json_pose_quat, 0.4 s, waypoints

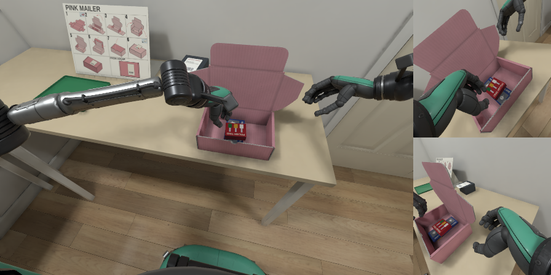R 586 -205 921, -24 62 -75, 92 39 3, 45, tips 15 17 124, 21 77 125, 4 77 125, -12 78 122, -27 79 109. L 486 53 911, 3 -13 -99, -92 38 -8, 17, tips 15 -31 123, 21 -62 125, 4 -65 125, -12 -66 122, -27 -68 109. Base. Head 12 45. Camera 134 17 1285, 59 15 -79, 20 -98 -3
{"right": {"position": [0.586, -0.205, 0.921], "rotation": [0.289, -0.510, -0.783, -0.206], "gripper": 0.045, "thumb": [0.015, 0.017, 0.124], "index": [0.021, 0.077, 0.125], "middle": [0.004, 0.077, 0.125], "ring": [-0.012, 0.078, 0.122], "little": [-0.027, 0.079, 0.109]}, "left": {"position": [0.486, 0.053, 0.911], "rotation": [0.023, 0.552, -0.831, 0.065], "gripper": 0.017, "thumb": [0.015, -0.031, 0.123], "index": [0.021, -0.062, 0.125], "middle": [0.004, -0.065, 0.125], "ring": [-0.012, -0.066, 0.122], "little": [-0.027, -0.068, 0.109]}, "base": [0.000, 0.000, 0.000], "head": [0.208, 0.787]}

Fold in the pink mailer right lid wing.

{"right": {"position": [0.660, -0.180, 0.905], "rotation": [0.317, -0.535, -0.751, -0.222], "index": [0.021, 0.076, 0.125], "ring": [-0.012, 0.078, 0.121], "little": [-0.027, 0.080, 0.109]}, "left": {"position": [0.457, 0.062, 0.879], "rotation": [0.026, 0.651, -0.755, 0.079], "gripper": 0.021, "thumb": [0.015, -0.028, 0.125], "index": [0.021, -0.065, 0.125], "middle": [0.004, -0.066, 0.126], "ring": [-0.013, -0.066, 0.122]}}
